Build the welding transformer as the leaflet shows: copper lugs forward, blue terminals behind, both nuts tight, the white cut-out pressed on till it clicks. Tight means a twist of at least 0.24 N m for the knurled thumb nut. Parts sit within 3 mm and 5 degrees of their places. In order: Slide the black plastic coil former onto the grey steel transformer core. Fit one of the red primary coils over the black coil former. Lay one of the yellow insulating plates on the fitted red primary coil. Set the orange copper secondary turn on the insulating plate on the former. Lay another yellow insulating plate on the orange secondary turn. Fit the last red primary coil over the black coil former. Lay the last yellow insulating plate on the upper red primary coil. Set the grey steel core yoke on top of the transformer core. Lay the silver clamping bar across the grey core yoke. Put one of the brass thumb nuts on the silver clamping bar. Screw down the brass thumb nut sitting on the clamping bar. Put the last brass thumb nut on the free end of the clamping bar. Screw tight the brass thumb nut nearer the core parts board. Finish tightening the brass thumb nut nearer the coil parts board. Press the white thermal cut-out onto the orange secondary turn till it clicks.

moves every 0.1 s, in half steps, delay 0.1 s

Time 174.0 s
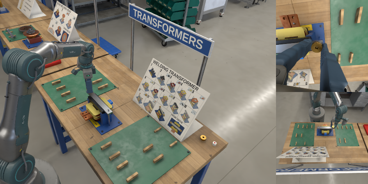C540 R439704497499600500484500599030e403612413

R517498493500624498500
R514498489500624498500
R514498487500626498500
R511498484500626498500
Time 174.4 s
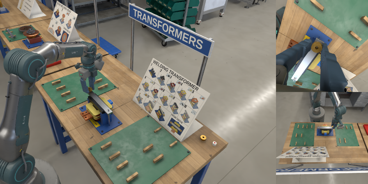C540 R442704496499600501566500575030e404612413

R507498483498626498500
R503498481498624498500
R501498482498616498500
R500498486500576500500
